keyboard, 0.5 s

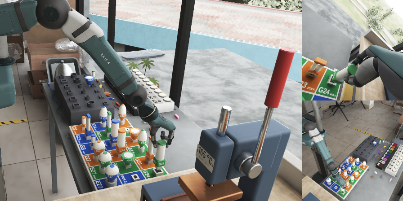R 98 620 950, 0 100 0, 98 0 19, 15, tips 15 26 124, 15 67 125, 7 45 63. Base. Camera 787, 4 42 90, 100 -10 0

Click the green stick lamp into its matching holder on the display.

> f8 x15
